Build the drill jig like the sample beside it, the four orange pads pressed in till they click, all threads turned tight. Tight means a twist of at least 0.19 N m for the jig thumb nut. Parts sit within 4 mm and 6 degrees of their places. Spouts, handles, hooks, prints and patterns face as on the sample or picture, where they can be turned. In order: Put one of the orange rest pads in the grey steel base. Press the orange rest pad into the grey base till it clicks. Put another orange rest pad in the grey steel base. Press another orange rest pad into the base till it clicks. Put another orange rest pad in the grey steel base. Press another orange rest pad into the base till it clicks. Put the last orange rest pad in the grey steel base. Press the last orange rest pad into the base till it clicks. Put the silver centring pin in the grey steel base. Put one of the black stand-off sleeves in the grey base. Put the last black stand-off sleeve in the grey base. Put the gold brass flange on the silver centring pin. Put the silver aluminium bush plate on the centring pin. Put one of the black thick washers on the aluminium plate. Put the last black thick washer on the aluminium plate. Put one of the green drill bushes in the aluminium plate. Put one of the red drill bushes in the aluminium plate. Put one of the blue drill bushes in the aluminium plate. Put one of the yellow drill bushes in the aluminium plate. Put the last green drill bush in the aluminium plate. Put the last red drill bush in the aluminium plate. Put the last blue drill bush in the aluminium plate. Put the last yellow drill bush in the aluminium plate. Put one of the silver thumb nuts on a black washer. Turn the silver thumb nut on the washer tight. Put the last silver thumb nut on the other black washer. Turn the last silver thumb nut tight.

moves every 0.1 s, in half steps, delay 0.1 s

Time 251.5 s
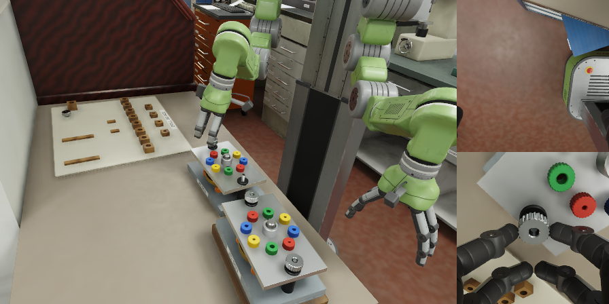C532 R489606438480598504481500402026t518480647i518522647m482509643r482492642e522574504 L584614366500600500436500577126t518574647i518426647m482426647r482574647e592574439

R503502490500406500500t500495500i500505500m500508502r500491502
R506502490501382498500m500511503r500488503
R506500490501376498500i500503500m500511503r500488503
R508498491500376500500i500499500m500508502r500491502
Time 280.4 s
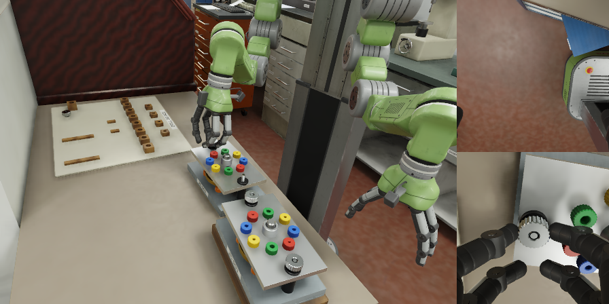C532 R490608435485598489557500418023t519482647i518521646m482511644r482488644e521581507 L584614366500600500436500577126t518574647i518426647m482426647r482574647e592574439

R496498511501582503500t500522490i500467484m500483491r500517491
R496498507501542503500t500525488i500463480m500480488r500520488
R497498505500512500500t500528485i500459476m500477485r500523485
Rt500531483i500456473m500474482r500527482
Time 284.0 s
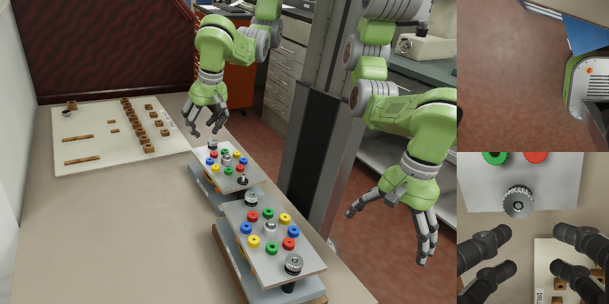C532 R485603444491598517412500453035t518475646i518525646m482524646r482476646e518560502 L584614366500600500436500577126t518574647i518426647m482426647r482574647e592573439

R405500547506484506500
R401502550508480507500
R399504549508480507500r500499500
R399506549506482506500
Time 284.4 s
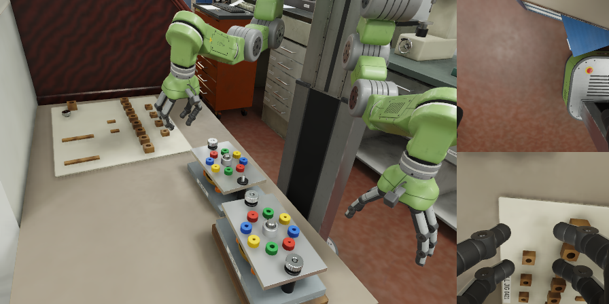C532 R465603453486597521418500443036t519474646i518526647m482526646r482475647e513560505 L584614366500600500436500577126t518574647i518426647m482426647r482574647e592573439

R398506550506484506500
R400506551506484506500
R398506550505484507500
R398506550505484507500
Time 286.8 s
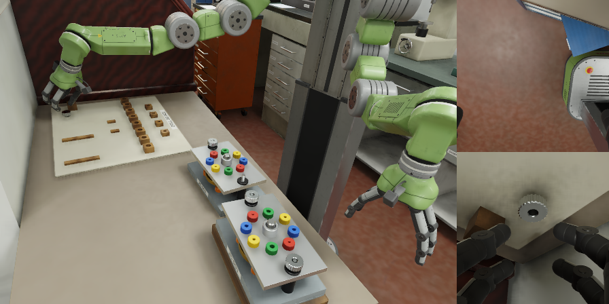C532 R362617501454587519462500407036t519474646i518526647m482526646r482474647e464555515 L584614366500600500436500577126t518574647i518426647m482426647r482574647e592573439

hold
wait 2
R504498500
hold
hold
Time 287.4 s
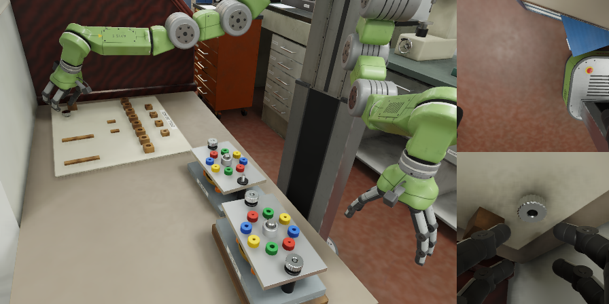C532 R362617501454587518462500407036t519474646i518526647m482526646r482474647e464556515 L584614366500600500436500577126t518574647i518426647m482426647r482574647e592573439

hold
R503510502
R503520502
R503526502
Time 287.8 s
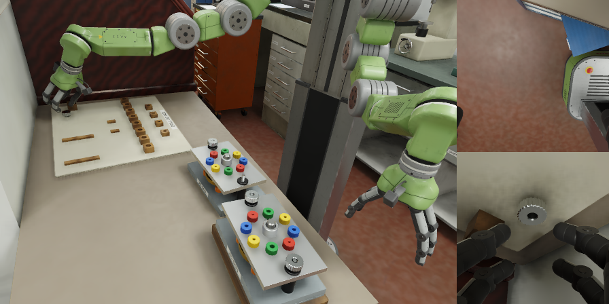C532 R363619501454587519462500407036t519474646i518526647m482526646r482474647e465556515 L584614366500600500436500577126t518574647i518426647m482426647r482574647e592573439

R502520501t500502501i500496500m500498501r500503500
R502514501t500507501i500494500m500496501r500505500
R503506502t500507500m500495500r500505500
R503502502t500506500i500494500m500494500r500505500
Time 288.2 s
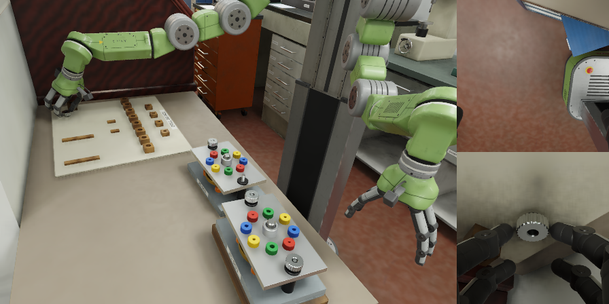C532 R363623501454587519462500407028t519478647i518522647m482524647r482477647e464556515 L584614366500600500436500577126t518574647i518426647m482426647r482574647e592573439

Rt500504500i500498500m500494500r500505500
Rt500502499i500497499m500498499r500501499
Rt500508497i500488496m500491497r500509497
Rt500514494i500479491m500483492r500517493
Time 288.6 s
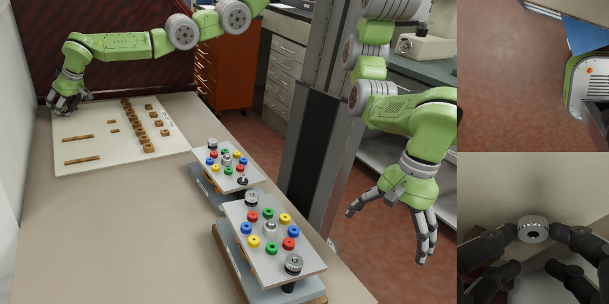C532 R363623501454587518462500407024t519480647i518521647m482518647r482481647e464557515 L584614366500600500436500577126t518574647i518426647m482426647r482574647e592573439

R502496501t500517493i500474489m500479491r500521491
R502484501t500518493
R502470501t500518493r500510496
R503464502i500476490m500492497r500508497
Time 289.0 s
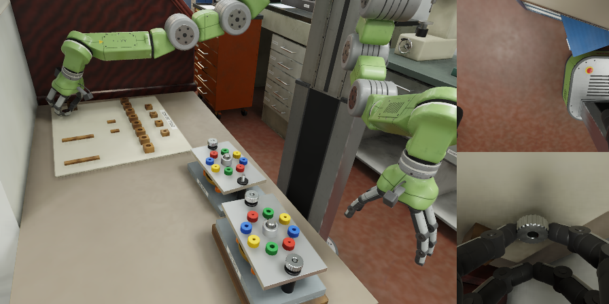C532 R362621501454587518463500407021t519481646i518519646m482505641r482494641e464556515 L584614366500600500436500577126t518574647i518426647m482426647r482574647e592573439

R504468500t500516494i500477491m500493498r500507498
R503480502i500478492m500494498r500506498
Rt500514495i500479492m500495498r500505498
Rt500513495i500481493m500497498r500504498
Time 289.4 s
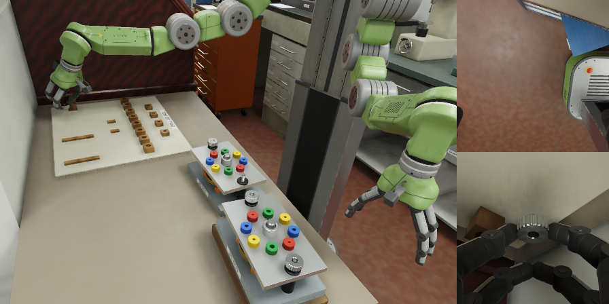C532 R363617501454587518463500407021t519482646i518519647m482506642r482494642e465556515 L584614366500600500436500577126t518574647i518426647m482426647r482574647e592573439

Rt500512496i500483494m500499499r500502499
R504496500t500510497i500485495m500501500r500499500
R512488495
R525478484
R554474466i500486495
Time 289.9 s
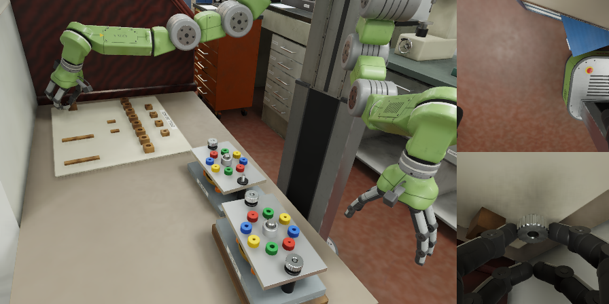C532 R364615500454587518462500407022t519481647i518519647m482507642r482492643e465557515 L584614366500600500436500577126t518574647i518426647m482426647r482574647e592573439

R580476448m500501500
R594480438t500510497i500487496m500501501r500499501
R598482436
R601486435501502498500
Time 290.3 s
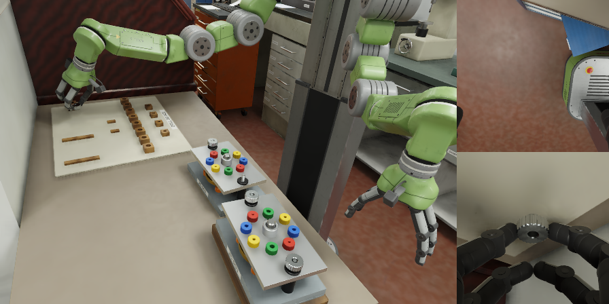C532 R377611491453587518463499407022t519481647i518519647m482508642r482492643e476564512 L584614366500600500436500577126t518574647i518426647m482426647r482574647e592573439

R599488434t500509497i500487496m500501500
R599488434t500508497i500489496m500502500r500498500
R599488434t500507497i500490497m500503501r500497501
R599488434i500491497m500503501e552502481 Le499502497
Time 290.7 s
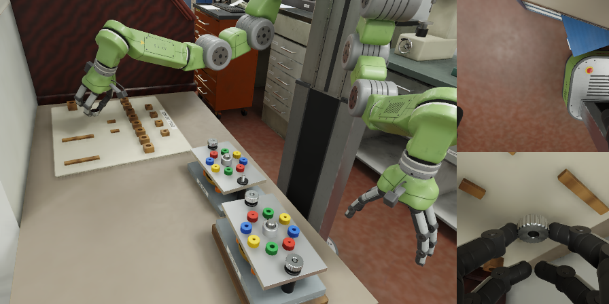C532 R400608476454587519462500407022t519481647i518520647m482509643r482490643e489569509 L584614366500600500436500577126t518574647i518426647m482426647r482574647e592573439

R598488436i500490497
R599488434t500510497i500486496m500497499r500503499
R599490434500502500500t500511496i500483494m500494498r500506497
R599488434t500512495i500482493m500493497r500507497
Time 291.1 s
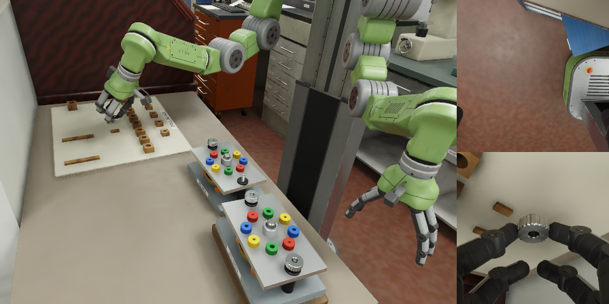C532 R420606462454587519462500407022t519482647i518520647m482510644r482490644e499570505 L584614366500600500436500577126t518574647i518426647m482426647r482574647e592574439

R599488434t500511496i500483494m500496498r500504498
R599486434i500484495m500499500r500501500
R598488436
R598488436t499510496i500485495m500501500r500499500
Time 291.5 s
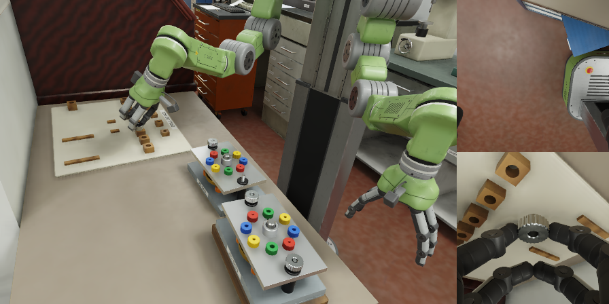C532 R440604448453586519462500408022t519482647i518520647m482507643r482493642e508570501 L584614366500600500436500577126t518574647i518426647m482426647r482574647e592574439

R598488436t499509497i500486495r500499500
R598486436m500501500
R597488438t500509497
R597488438
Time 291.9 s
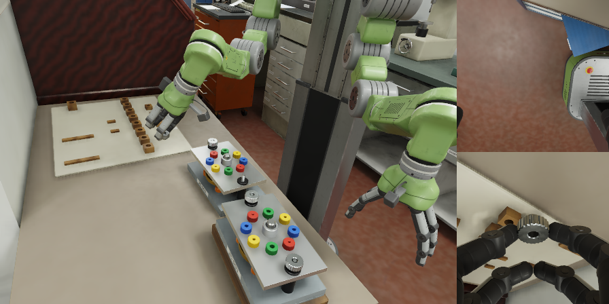C532 R461601434453586519461500408022t518481647i518520647m482508643r482492643e515567494 L584614366500600500436500577126t518574647i518426647m482426647r482574647e592574439

R597488438
R598486436
R597486438
R597488438499502497500
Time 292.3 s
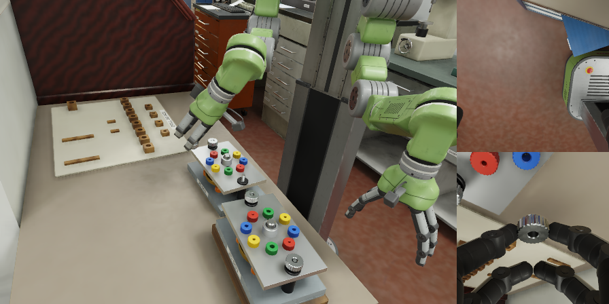C532 R481599421453586520461500408022t518481647i518520647m482508643r482492643e522562484 L584614366500600500436500577126t518574647i518426647m482426647r482574647e592574439

R597488438m500499500
R594490438
R590494443
R571502455
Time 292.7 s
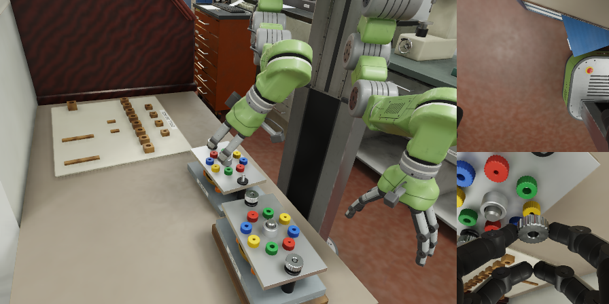C532 R501597407454586521460501408022t518481647i518520647m482507643r482492643e530554473 L584614366500600500436500577126t518574647i518426647m482426647r482574647e592574439

R549508470
R523516488
R507518499
Rm500501501
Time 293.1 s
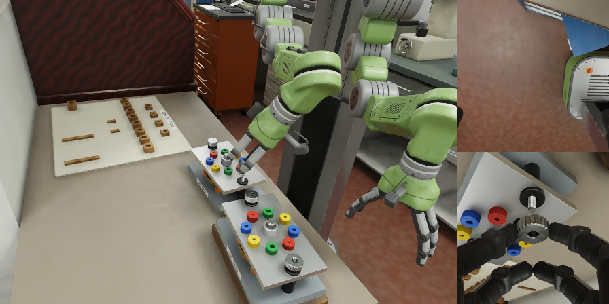C532 R510600401454587520460501408022t518481647i518520647m482507643r482492643e535550466 L584614366500600500436500577126t518574647i518426647m482426647r482574647e592574439

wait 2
Ri499487496r500499501
Rt500508497i499487496m500501500
Ri499488496
Ri499488496r500499500
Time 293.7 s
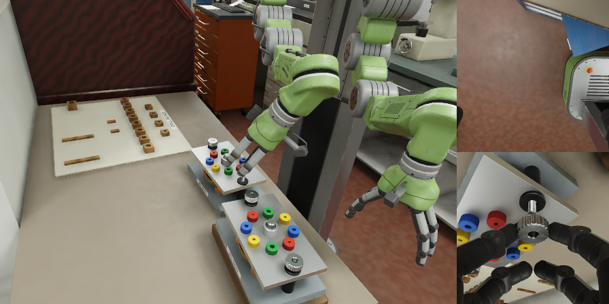C532 R509601401454587520461500408022t518481647i518520647m482509644r482491643e535552466 L584614366500600500436500577126t518574647i518426647m482426647r482574647e592574439

R499498506i499488496
R499498506i499487496
Rt500509497i499486496m500499500r500501500
Rt500510497i499486495m500498499
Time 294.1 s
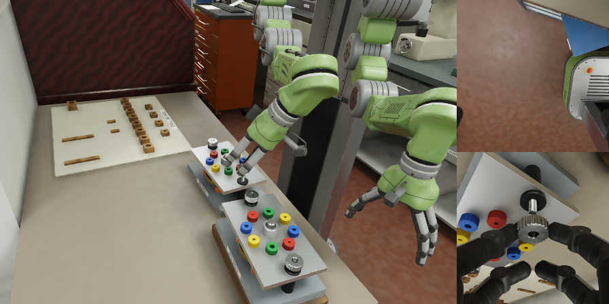C532 R509601402454587520461500408022t518481647i518520647m482509644r482491643e535552467 L584614366500600500436500577126t518574647i518426647m482426647r482574647e592574439

Ri499485495r500502500
R500500504497500501500i499486495m500499499
R500504504495500502500t500509497i499487496m500501500r500499500
R500508504493500501500t500508497i499488496m500502501r500498500
R500508504t500507498i498490497m500503502r500497501
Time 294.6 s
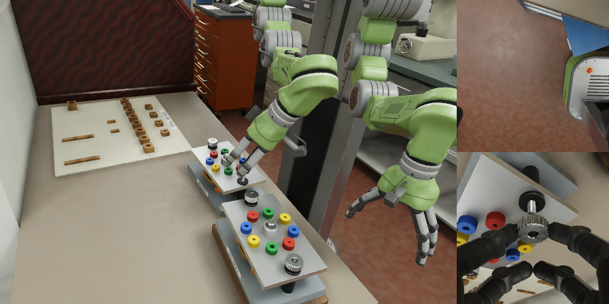C532 R509602402454587518460498408022t518481647i518520647m482508643r482491643e535553467 L584614366500600500436500577126t518574647i518426647m482426647r482574647e592574439

R500506504i498490497m500503501r500497501
R500506504i498489497
R501504503i498490497
Ri498490497
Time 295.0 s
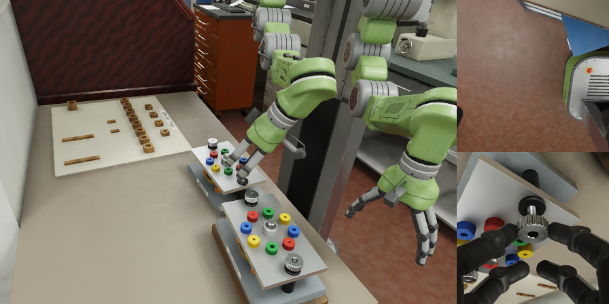C532 R509603402454587517460497408023t518481647i518520647m482511644r482489644e535555468 L584614366500600500436500577126t518574647i518426647m482426647r482574647e592574439

Ri498490496
Rt501508497i498489496m500499500r500501500
Ri498489496
R500500504t500509496i498488496m500498499r500502499
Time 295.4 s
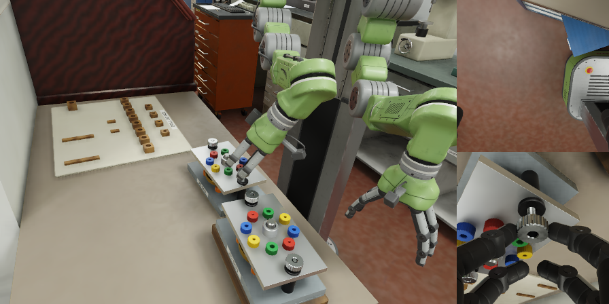C532 R509604402454587517461497408022t519481647i518520647m482511644r482489644e535555468 L584614366500600500436500577126t518574647i518426647m482426647r482574647e592574439

R500504504t500509497i498488496
R501506503i498488496
R501506503t500511496i498485495m500497499r500503499
Rt500506498i499492498m500499500r500502500
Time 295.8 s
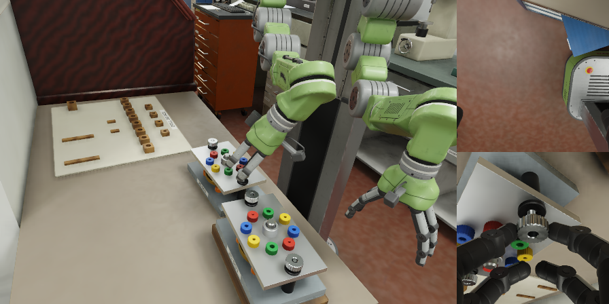C532 R509605402454587517461497408022t519481647i518520647m482509643r482490643e535556468 L584614366500600500436500577126t518574647i518426647m482426647r482574647e592574439

Rt500501500i500501500m500501500r500499500
R501494503t500499500m500503501r500497501
Rt500498500i500502500m500504501r500496501
R499498502502476497500t500498499i500502499m500504500r500496500
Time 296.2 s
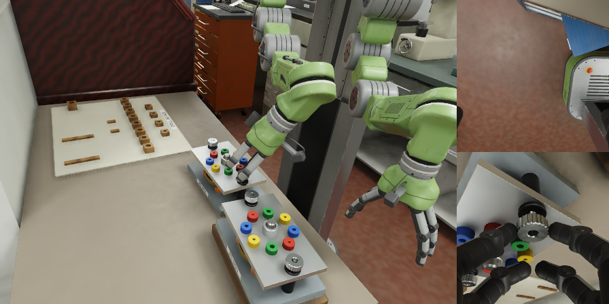C532 R509605402454587517461497408025t519480647i518521647m482509643r482490643e535556468 L584614366500600500436500577126t518574647i518426647m482426647r482574647e592574439

R498502499504432489500t500498499i500503499m500504500r500496500
R497502498504400484500t500495499i500504499m500509501r500491501
R497500496504388481500t500496500i500503500m500510502r500490502
R498500495505386482500t500498500m500509502r500491502
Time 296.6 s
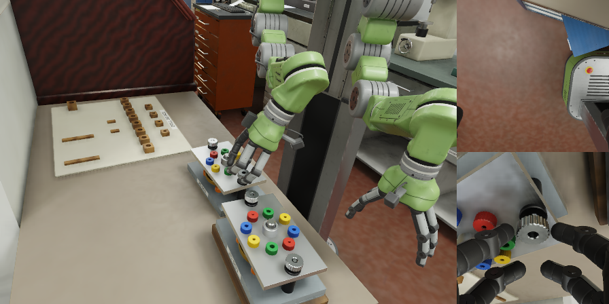C532 R509605400458591496510501400032t519476646i518524646m482516644r482484644e534564476 L584614366500600501436500577126t518574647i518426647m482426647r482574647e592574439

R500502491507386483500m500506502r500494502
R503502490511386485500m500504501
R508500491513386489500r500498501
R511500492515386490500
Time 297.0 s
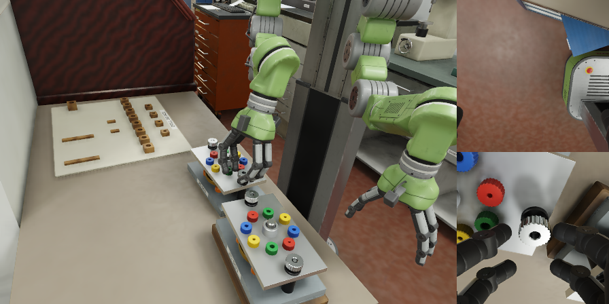C532 R510606397481595477579501439034t519475646i518525647m482524646r482476646e528570485 L584614366500600500436500577126t518574647i518426647m482426647r482574647e592574439

R511500497517386494500
R513500501514386496500
R516500504507386499500
R514498508502384501500
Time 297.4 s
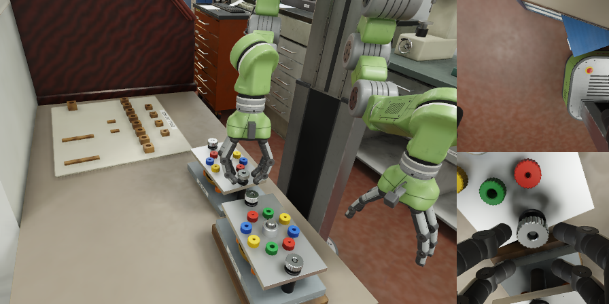C532 R513607396503598481599500515034t519475646i518525647m482525646r482476647e523565482 L584614366500600500436500577126t518574647i518426647m482426647r482574647e592574439

R512498511500386500500
R511498513500386500500
R508498514498386499500
R506498515500384500500
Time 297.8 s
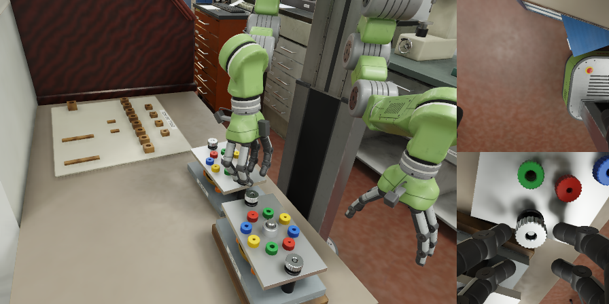C532 R516607398515598490557500582034t519475646i518525647m482525646r482476647e521560480 L584614366500600500436500577126t518574647i518426647m482426647r482574647e592574439

R503496515500384500500
R502498517500386500500
R499498518498386499500
R497498517498386499500e503466474
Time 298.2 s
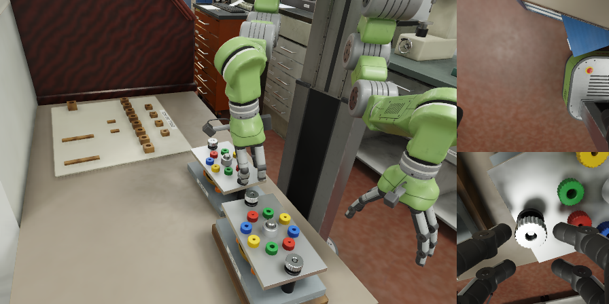C532 R516607401519598504479499598034t519475646i518525647m482525646r482476647e520551475 L584614366500600500436500577126t518574647i518426647m482426647r482574647e592574439

R493496517500384500500e505478475
R489498515500384500500e508484477
R487498511500386500500e510488483
R488500509500386500500t500505500i500495500m500496500r500505500
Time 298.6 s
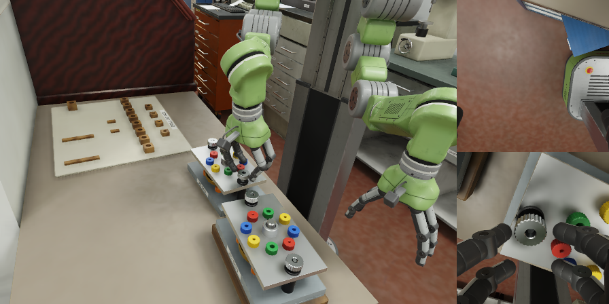C532 R514606404510598517415500552034t519475646i518525647m482525646r482476647e521546470 L584614366500600500436500577126t518574647i518426647m482426647r482574647e592574439

R488498505500384500500e515494494
R493496505500434500500i500495500r500505500e508502498
R503498504500522500500t500504500i500496500m500496500r500503500
R511498501497590501500t500503499i500495498m500496499r500505498
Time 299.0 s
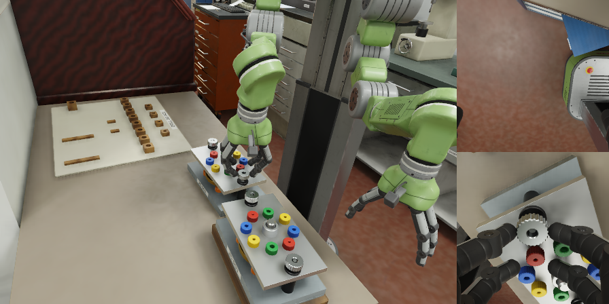C532 R512606405499598520400500497026t519479647i518521647m482521646r482480647e523545469 L584614366500600500436500577126t518574647i518426647m482426647r482574647e592574439

R513500498500614500500t500508497i500488496m500489497r500512496
R511500497500618500500t500513494i500481492m500483493r500518492
R510498494500618500500t500513495i500482493r500515494
R509498492499616502500t500515495i500482493m500490496r500510496
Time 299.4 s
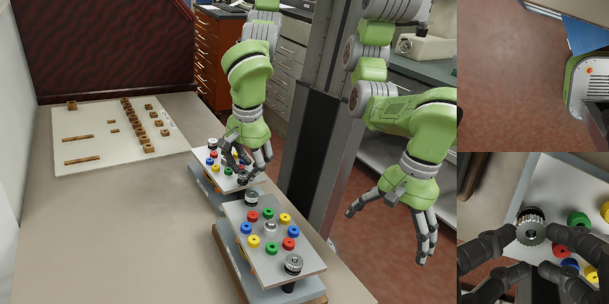C532 R515606403513598514428500569022t519480646i518518646m482509642r482493642e521551470 L584614366500600500436500577126t518574647i518426647m482426647r482574647e592574439

R506498490500616500500t500514496i500483494m500496499r500504499
R501498489498618499500t500513496i500484494
R499498490498618499500t500511496i500486495m500498500r500501500
R496498491500618500500t500509497i500489497m500502501r500498501
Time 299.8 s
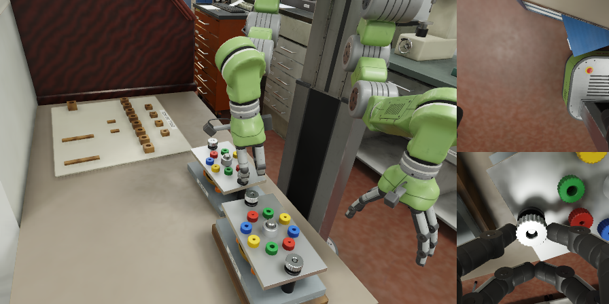C532 R517606400519598499502500600022t518480646i518519646m482507642r482495642e519561474 L584614366500600500436500577126t518574647i518426647m482426647r482574647e592574439

R492498491502618501500t500507498i500492498m500504502r500496502
R491498492500618500500t500505498i500494498m500506502r500494502
R490500494499618502500t500504499i500496499m500507503r500494503
R486500497499618502500t500503499i500497499m500506502r500494502
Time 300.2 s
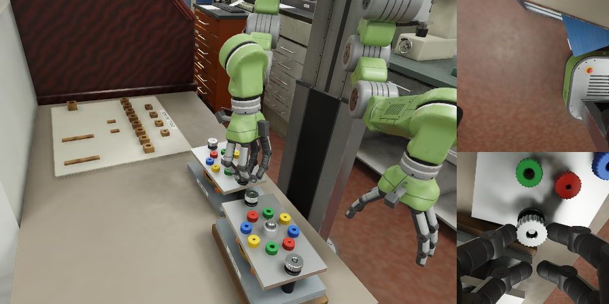C532 R515606397513598486575500566023t518480647i518519646m482512644r482490644e520569478 L584614366500600500436500577126t518574647i518426647m482426647r482574647e592574439

R485498498500618500500t501504499i500496499
R485500503500616500500m500501500r500499500
R485500506502616501500t501505498i499493498m500499499
R486500508502618501500i499492497m500498499r500502499
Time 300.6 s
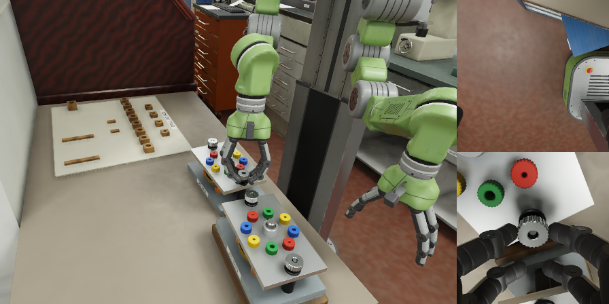C532 R512606396498598481599500489024t518480647i518520647m482516645r482486645e523573479 L584614366500600500436500577126t518574647i518426647m482426647r482574647e592574439

R487500511500618500500i499491497m500498499r500502499
R489498515499618502500t500505498i499489497m500497499r500504499
R491498516500616500500t500507497i499487496m500495498r500505498
R493498517500616500500t500508498i499486496m500494498r500506498
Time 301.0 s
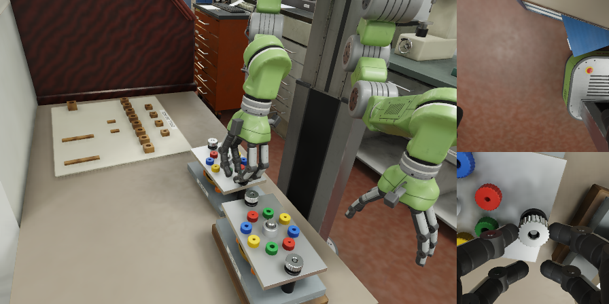C532 R509606398484598489558500419023t519481646i518521647m482514644r482489644e526572478 L584614366500600500436500577126t518574647i518426647m482426647r482574647e592574439

R495498518500618500500t500507498i499486496m500496499
R499498518500618500500i499487496m500499500r500501500
R502498517502616501500t500506498i499489497m500502501r500498501
R503498515502590501500t500504499i499492498m500504502r500495502
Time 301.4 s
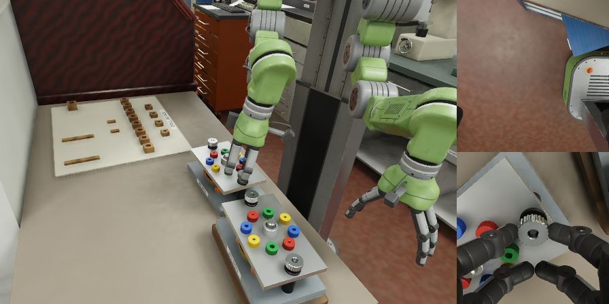C532 R508607401482598504479500402022t519481646i518520647m482509643r482493643e526568473 L584614366500600500436500577126t518574647i518426647m482426647r482574647e592574439

R501498510500548500500t500503499i499494498m500506502r500494502
Rt500502499i499495499m500506502r500494502
Ri499496499m500505501
Rt500503499i499495499m500502501
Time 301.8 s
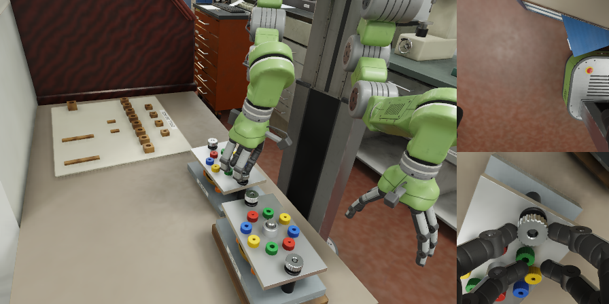C532 R509607402484598510449500414024t519480646i518520647m482515645r482487645e526565471 L584614366500600500436500577126t518574647i518426647m482426647r482574647e592574439

R501498507500520500500t500502500i500497499m500499500r500501500
R504498509500558500500t500500501i500499500
R502498508500538500500t500499500i500501500m500499499r500501499
R497500501500464500500t500498500i500502500m500501500r500499500
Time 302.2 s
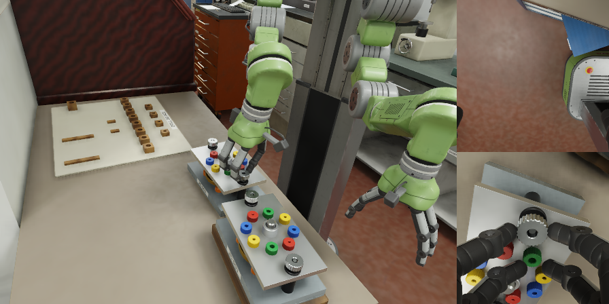C532 R509606403487598513430500428025t519479647i518520647m482515645r482487645e525564470 L584614366500600500436500577126t518574647i518426647m482426647r482574647e592574439

R494500494500402500500t500498499i500503500m500503500r500497500
R496498491500380500500t500497500i500503500m500504500r500496500
R500496488500376500500m500505501r500494501
R502498488498374499500m500505501r500493501
